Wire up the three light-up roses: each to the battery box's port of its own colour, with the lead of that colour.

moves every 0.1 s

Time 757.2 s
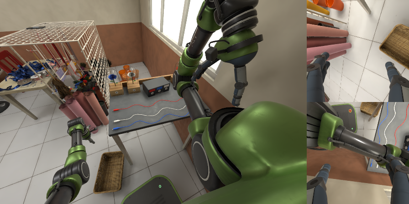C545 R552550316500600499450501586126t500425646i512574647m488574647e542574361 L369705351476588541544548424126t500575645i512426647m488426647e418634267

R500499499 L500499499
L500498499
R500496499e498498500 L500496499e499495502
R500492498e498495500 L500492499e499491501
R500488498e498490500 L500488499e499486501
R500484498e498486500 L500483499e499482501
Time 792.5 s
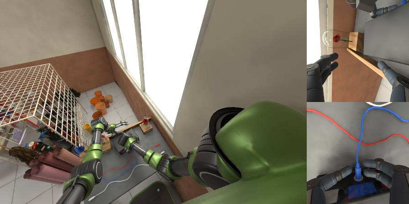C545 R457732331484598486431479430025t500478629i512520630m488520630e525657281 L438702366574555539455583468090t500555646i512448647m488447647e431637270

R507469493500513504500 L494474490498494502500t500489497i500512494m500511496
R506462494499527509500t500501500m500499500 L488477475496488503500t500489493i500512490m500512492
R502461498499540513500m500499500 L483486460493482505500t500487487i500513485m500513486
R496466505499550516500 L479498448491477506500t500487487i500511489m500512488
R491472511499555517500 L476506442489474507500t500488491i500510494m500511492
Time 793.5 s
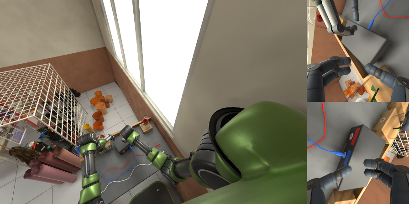C545 R450712338457587525420451534025t500478630i512520630m488520630e529658280 L421703331536575556474566429028t500523629i512478630m488478630e441657234

R478489525493560506500 L468526436489472507500t500498500i500502500m500502500
R478488525491559504500 L467528436488472506500t500494497i500504498m500504498
R477488526489559503500 L466528437488471506500t500501501i500499501m500500501
R477487526488559501500 L466529438488471507500t500501501i500499501
R478488526487559500500 L466529439488471507500
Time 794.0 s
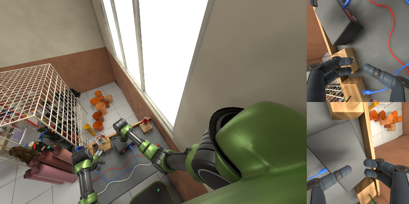C545 R441708350482589541475455586025t500478630i512520630m488520630e516652290 L407714306507585552500552414023t500520628i512481630m488480630e447660218

R479489525486559499500 L467529440488472506500
R481491524485559500500 L467529441487472505500
R482495524485558500500 L468528444484473504500
R483500523485556500500 L470527448481474502500
R487510519487546500500 L476525459481478499500
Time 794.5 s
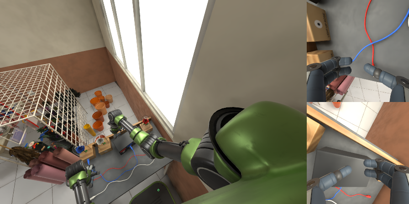C545 R434705358510596528541471586025t500478630i512520630m488520630e501640305 L394725284486593535528538412024t500521629i512480631m488480631e450660213

R491518513490534500500 L483523471483483497500
R496518506495520500500 L491516484488490497500
hold
R501503500500503501500 L500502496
hold
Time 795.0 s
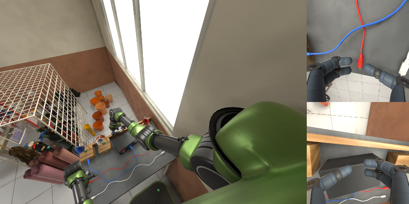C545 R431711362518598512571479567025t500478630i512520630m488520630e497632311 L389733274485598515546520413024t500521629i512480631m488480631e446660217

hold
hold
hold
hold
R502499499
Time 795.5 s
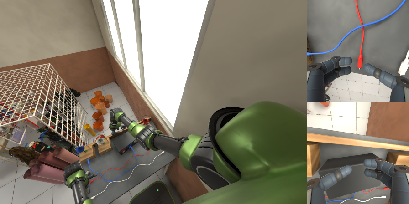C545 R431711362517598512571479567025t500478630i512520630m488520630e497633311 L388733274485598514546520413024t500521629i512480631m488480631e446660218

L502499500
hold
hold
hold
hold
Rt500492500i500509500m500509500 L501507500498498499500
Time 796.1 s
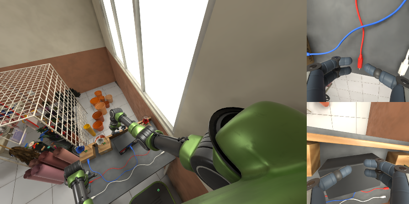C545 R431711362517598512571479567025t500478630i512520630m488520630e497633311 L389733274485598514546520413024t500521629i512480631m488480631e446660218

Rt500483507i500517507m500517507 L501513499496497497500
Rt500479515i500523516m500523516 L501518499495497496500
Rt500477513i500526514m500526514 L500518499495498496500
Rt500475508i500523508m500523508 L500516500
Rt500472503i500524503m500524503 L501513499
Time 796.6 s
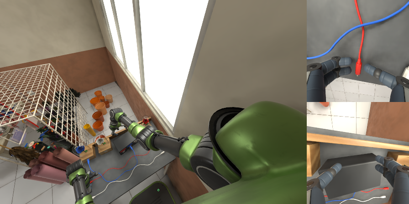C545 R431711362517598512571479567085t500449644i512551646m488551646e497633311 L389739274489599508549513414023t500520629i512480631m488480631e442659222

Rt500476501i500518502m500518502 L501509499
Ri500515500m500515500 Lt500502503
Ri500508499m500508499
Lt500504505
Lt500505506
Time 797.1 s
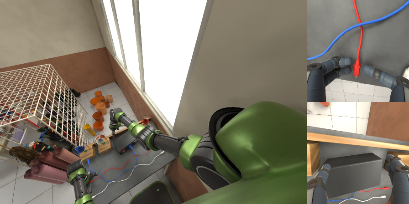C545 R430711363517598512571479567126t500425645i512573647m488573647e496633312 L388740274489599508549512414021t500518626i512480631m488480631e440659224

Lt500506506
Lt500499504i500505500m500505500
Lt500498503
Li500505500m500505500
Lt500499503i500505500m500505500
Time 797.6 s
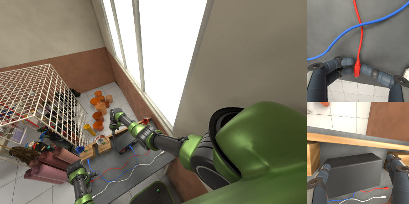C545 R431711363517598512571479567126t500425645i512574646m488574646e496633312 L388740274490599508549512414012t500514626i512485630m488485631e440659223

Lt500499503i500505500m500505500
Li500505500m500505499
Lt500505504i500504501m500500499
Lt500500501i500502499m500504498
Lt500490495i500509495m500511494
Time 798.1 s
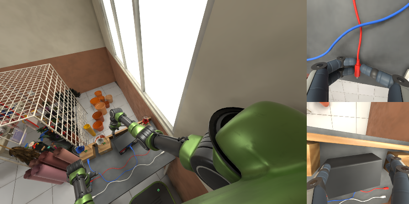C545 R431711362517598512571479567126t500425645i512574646m488574646e496633312 L388740274489599508549512414007t500512626i512489630m488487631e440659223

Lt500482487i500515490m500518489
L502499500503501502500t500481486i500517489m500519487
L505487500508503506500m500519488
L513476503515510511500t500484489
L526468508522519516500
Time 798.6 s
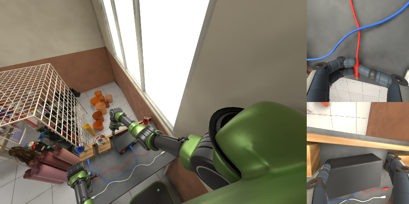C545 R431711362518598512571479567126t500425645i512574646m488574646e498633311 L391737275483597519543524413002t500509623i512489629m488488630e446660218

L541468516522528515500i500518489
L554471524516534510500
L563476531508538505500
L567484535502540501500
L570491537498541499500
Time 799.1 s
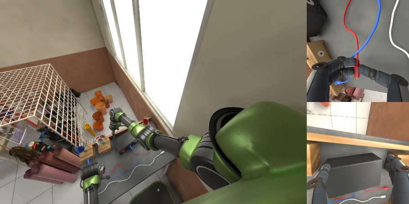C545 R431711362517598512571479567126t500425645i512574646m488574646e497633312 L412727287489590542495542409002t500509623i512490630m488488630e456659202

L571495537496541498500
L572498538495541498500
L572499539494542498500
L569504541494541498500
L564510544494540498500
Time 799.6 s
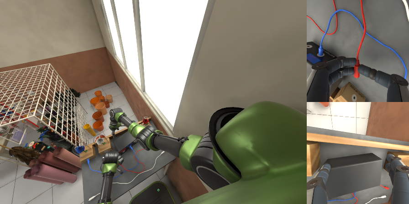C545 R431711362517598512571479567126t500425645i512574646m488574646e497633311 L441727303513593534447536423002t500509623i512490630m488488630e451660210

L549516543495534498500
L528518539497525498500
L510515528499515499500
L501509516
L500504506500503500500
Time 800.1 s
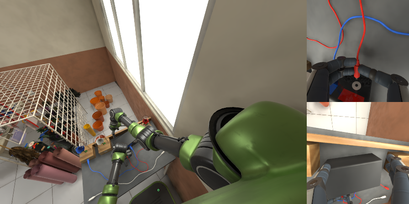C545 R431711362517598512571479567126t500425645i512574646m488574646e497633311 L450733315523594525428534440002t500509623i512490630m488488630e451659226

hold
hold
hold
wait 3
L500500498
hold
